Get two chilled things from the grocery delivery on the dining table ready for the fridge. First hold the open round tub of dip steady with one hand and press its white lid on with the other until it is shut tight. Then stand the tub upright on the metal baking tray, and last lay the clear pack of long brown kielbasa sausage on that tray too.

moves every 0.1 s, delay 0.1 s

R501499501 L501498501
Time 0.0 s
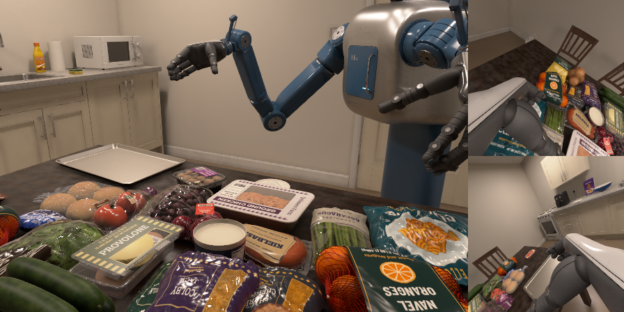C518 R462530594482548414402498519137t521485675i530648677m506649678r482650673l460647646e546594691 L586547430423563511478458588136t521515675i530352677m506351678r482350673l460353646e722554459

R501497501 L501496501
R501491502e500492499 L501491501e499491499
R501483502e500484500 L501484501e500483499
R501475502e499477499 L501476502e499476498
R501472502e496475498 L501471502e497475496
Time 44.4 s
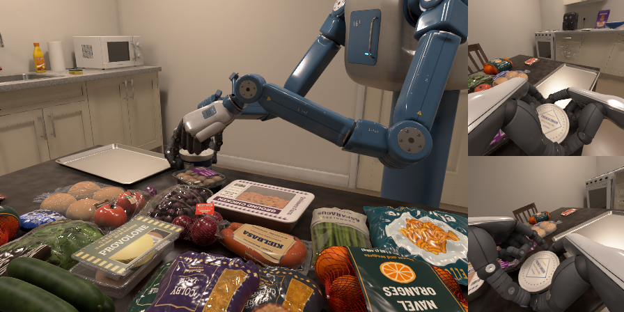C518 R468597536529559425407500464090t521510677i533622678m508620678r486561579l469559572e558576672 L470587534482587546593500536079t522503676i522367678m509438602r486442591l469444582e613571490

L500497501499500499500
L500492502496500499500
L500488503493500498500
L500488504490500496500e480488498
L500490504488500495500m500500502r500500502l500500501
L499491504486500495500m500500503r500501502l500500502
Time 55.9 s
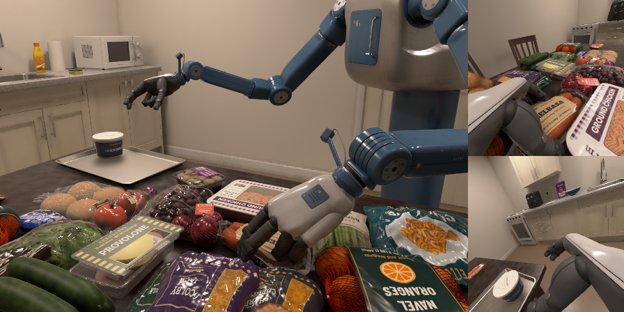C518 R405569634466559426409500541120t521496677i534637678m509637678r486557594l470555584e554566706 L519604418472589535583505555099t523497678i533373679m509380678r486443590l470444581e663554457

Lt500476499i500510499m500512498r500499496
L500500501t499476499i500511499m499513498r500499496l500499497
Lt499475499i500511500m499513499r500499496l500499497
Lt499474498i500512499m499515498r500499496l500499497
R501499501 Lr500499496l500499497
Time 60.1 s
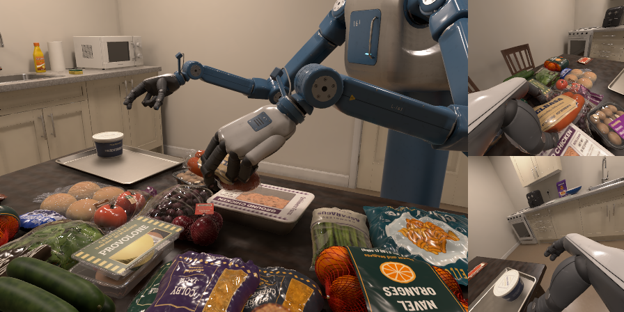C518 R405569634467559426409500540120t521496677i534637678m509637678r486557594l470555584e554565707 L494576448472589536583504556055t521476676i532398678m509402678r486439580l469440572e646553456

L463498548i500512498
L463498547499499501500
L463498547t502470495
L463498547
L463498548500500501500i499512497
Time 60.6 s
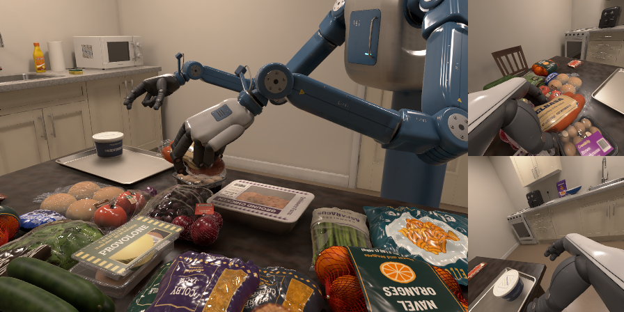C518 R404569635467559426409500540120t521496677i534637678m509637678r486557594l470555584e554565707 L474577471472589535582504556054t521476676i533398678m510402678r486439580l469440572e626559467

L463499548i499513497m498517494
L463499547
L463499546500499501500t503471494m499516495
L464499547m499516495
L464498547
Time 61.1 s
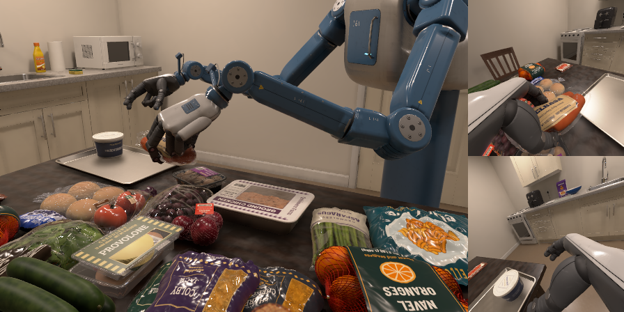C518 R404570635467559426409500540120t521496677i534637678m509637678r486557594l470555584e554565707 L455578494472589535582504557052t521475676i533399678m510403678r486439580l469440572e606561481

L464498547e462494532
L463499546t502471495e462492533
L463500546e463491535
L464503546e464489534
L465507546e466482525
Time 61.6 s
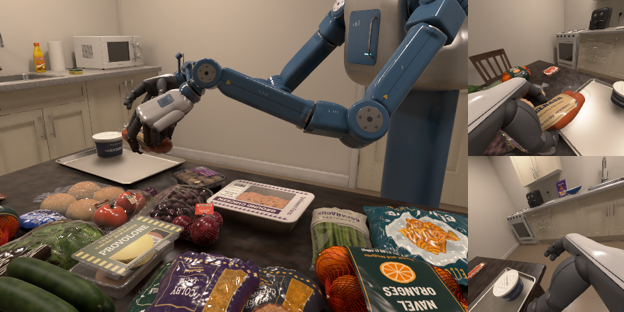C518 R404570635467559426409500540120t521496677i534637678m509637678r486557594l470555584e554565707 L435578518472589535582504556050t522473676i533399677m509404678r486439580l469440572e587558497

L466513543t502473495e469481525
L468518539500499502500t501474495i500511498e471484531
L472524535t501475495m499514495e476490536
L478528529t501476495e480493533
L485530521t501476496
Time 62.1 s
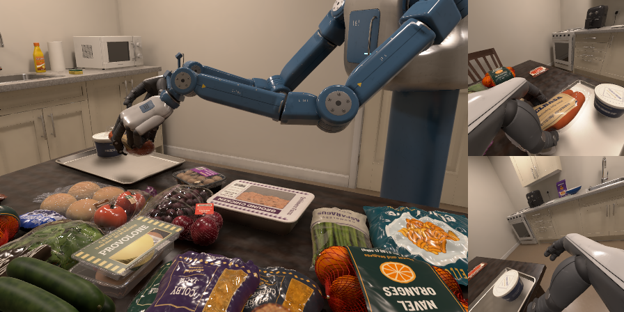C518 R404570635467559426409500540120t521496677i534637678m509637678r486557594l470555584e554565707 L418588539472589535582504556050t522474676i533399677m509405678r486439580l469440572e572551511

L492530511t501476496i499510499m500513496
L497528504t501474495i499511498m500514495
L501524500
L502517499
Lt502474496
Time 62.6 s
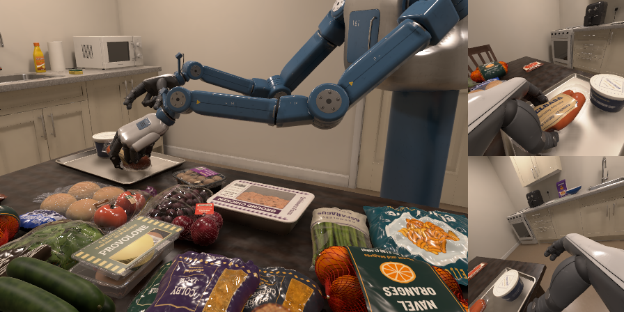C518 R404570635467559426409500540120t521496677i534637678m509637678r486557594l470555584e554565707 L414602544471589535582505557052t521475676i533399678m510404679r486439580l469440572e569550520

Li499510498
hold
Lt501473495
Lt501473495
hold
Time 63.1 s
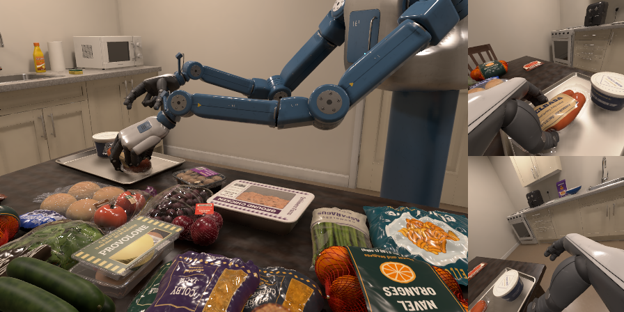C518 R404570635467559426409500540120t521496677i534637678m509637678r486557594l470555584e554565707 L414603544470589535582505557052t522475677i533400678m510405678r486439580l469440572e569551520

Lt501474495
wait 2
Lt501473495
L502500499i499511498
Lt501481498i500504500m499506498r500501501l501501502
Lt500504502i501484502m499484501r500502506l502503504
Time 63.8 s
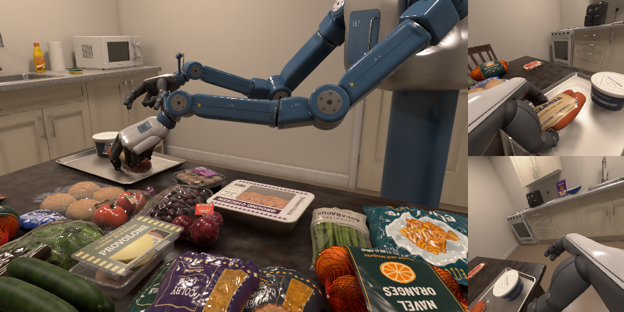C518 R404570635467559426409500540120t521496677i534637678m509637678r486557594l470555584e554565707 L414603543470589535582505557052t522475676i533400678m510405678r486439580l469440572e569551520

Lt500524501i501467501m500468501r500503511l502505508
Lt500526499i500468499m499463499r500502506l501502506
Lt500517498i499478498m498473497r500501503l500501504
Lt499509498i499488498m498482496r500500503l500500502
Lm499493498l500500502
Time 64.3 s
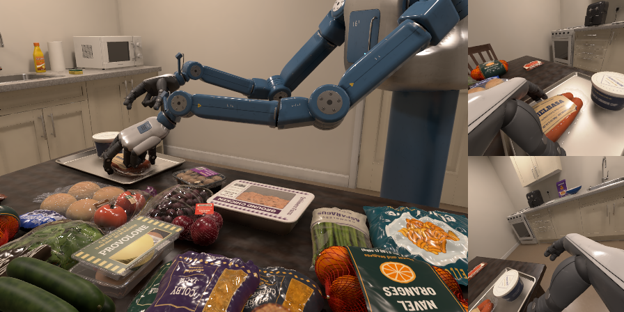C518 R404570635467559426409500540120t521496677i534637678m509637678r486557594l470555584e554565707 L415603543470589535582505557129t523509676i534358678m509360678r486442589l470444580e570551520

Li500503500m500502500l500500503
L501490500t498499500i500506501m501506501r500500503
L502477500t498498501i500506501m501505501r500501502l501500503
L503467499t498497501
L506464499t500496501
